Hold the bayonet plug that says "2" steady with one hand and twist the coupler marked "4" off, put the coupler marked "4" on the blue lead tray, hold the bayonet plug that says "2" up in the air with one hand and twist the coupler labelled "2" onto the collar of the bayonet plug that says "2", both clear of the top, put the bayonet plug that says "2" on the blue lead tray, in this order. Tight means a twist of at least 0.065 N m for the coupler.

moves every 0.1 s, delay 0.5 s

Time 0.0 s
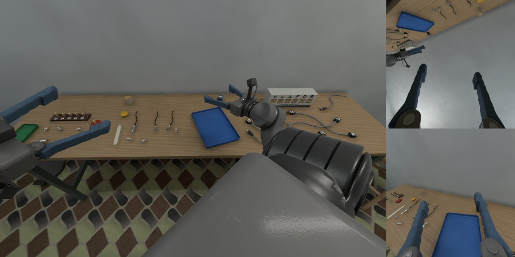C549 R525606395446522582583498555124e576639275 L435561318530527591415463539124e358555198

hold
L500500501
L499499504501500499500
L497497509501499497500
L495494516502498495500e500501509
L494491523503497492500e501500514
L492490531505497490500e501501518
L490489537505497488500e502503522
L489490543506497486500e503505527
L489491548506498485500e504507531
L490494552506499485500e506508534
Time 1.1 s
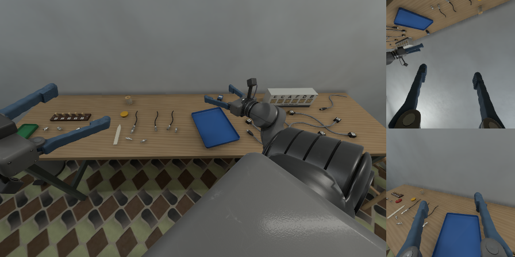C549 R525606395447522582583498555124e576639275 L433560322530524592413467537124e358556200

L492497554506500485500e508509538
L496503556505501485500e510510541
L500510556504503486500e512511543
L504519557502505487500e515511545
L508528556500507489500e517512546
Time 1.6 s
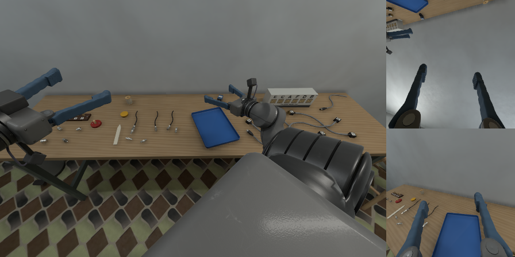C549 R525606395447522582583498555124e576639275 L429556339530511595407481532124e359557211

L512539554496508491500e520512547
L516549551492509494500e523512547
L518560548489509496500e525512546
L518570544485509499500
L516579540482507501500
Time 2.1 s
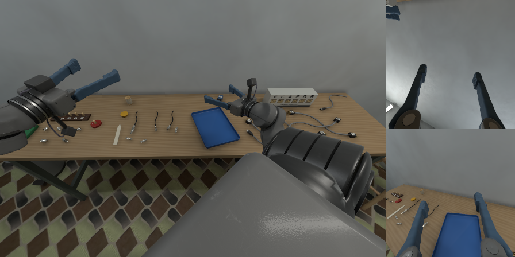C549 R525606395447522582583498555124e576639275 L429559361536501593407497536124e364560228

L513586536478505504500e532508543
L508589531476503506500e533507541
L500590526474500508500e534506539
L492590522473496510500e535504536
L485584518474493511500e535502534
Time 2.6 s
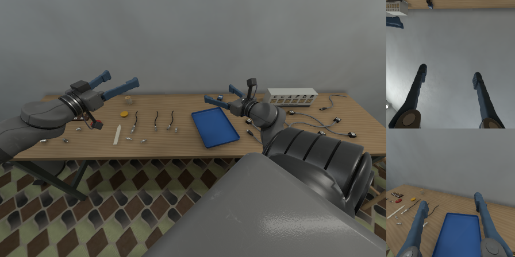C549 R525606395447522582583498555124e576639275 L436583380548512587412508547124e374565246

L478578514475490512500e534502531
L472570511477488513500e533501528
L468560508479486513500e532501525
L466550506482485513500e530501522
L466540505484485513500e528501519
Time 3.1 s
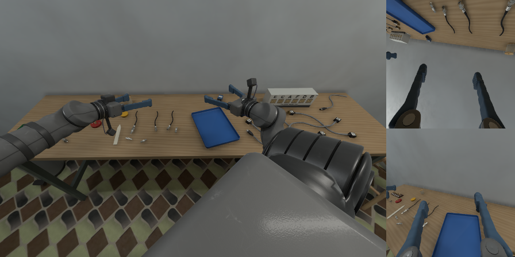C549 R525606395447522582583498555124e576639275 L436617390546544578411516543124e387570261

L467531504487485512500e525501517
L470524502490486510500e522501514
L475517501493488509500e518500511
L480512501495491507500e514500508
L486507501496494505500e511500506
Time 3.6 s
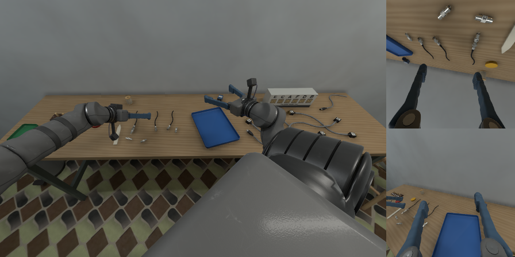C549 R525606395447522582583498555124e576639275 L424641393524570568403511524124e399572270

L492504501498496503500
L496502500
hold
hold
hold
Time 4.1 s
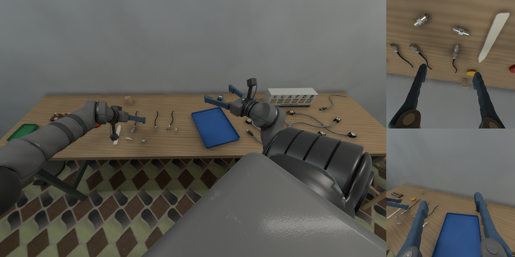C549 R525606395447522582583498555124e576639275 L415648394506578562400501508124e406572274

L500501500500500500460
L501505500500500500460
L502511500500500500460
L502518500
L502522500
L501524500500500500460
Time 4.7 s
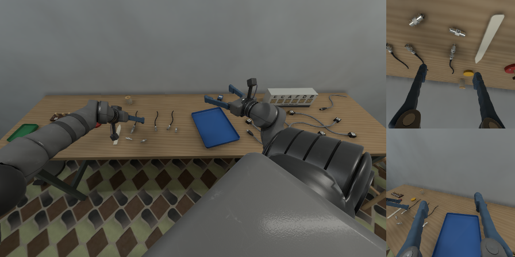C549 R525606395446522582583498555124e576639275 L414649394504579562400500506124e406572274

L501522500500500500460
L501520499500500500460
L501517500500500500460
L500514500500500500460
L500511500500500500475
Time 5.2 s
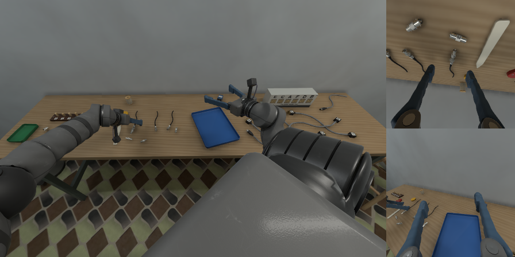C549 R525606395446522582583498555124e576639275 L414655394504579562400500507084e409577275

L500507500
hold
hold
hold
L500504500500500500490
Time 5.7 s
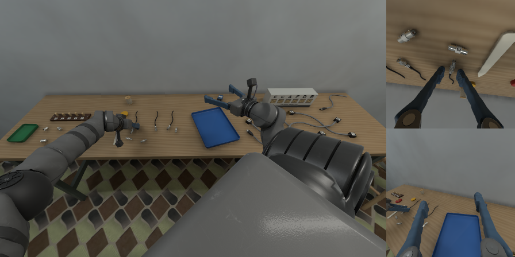C549 R525606395446522582583498555124e576639275 L415662394504579561400500507022e414582275

L500504500500500500490
L501504500500500500486
hold
hold
hold
R495500498500498498460 L501497498499498499500
